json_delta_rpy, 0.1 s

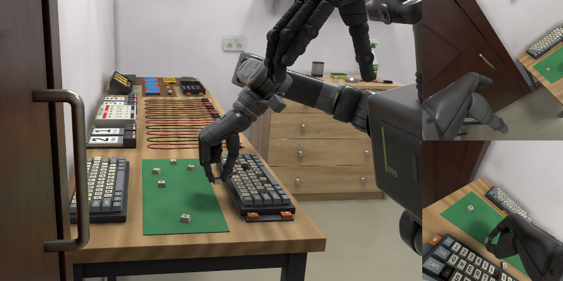R 513 -51 53, 0 1 -100, 100 5 0, 2, tips 15 34 124, 16 58 126, 6 44 68, -10 41 60, -22 41 55. L 462 299 320, 0 0 -100, -100 0 0, 96, tips 15 12 123, 21 -106 124, 4 -106 125, -13 -107 122, -28 -104 102. Base. Camera 678 793 387, -17 -94 -29, -99 16 4

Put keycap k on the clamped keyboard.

{"right": {"position": {"x": -7.2, "y": -6.0, "z": -0.7}, "rotation": {"roll": 0.0, "pitch": 0.1, "yaw": -10.0}, "grip": 0.00}}
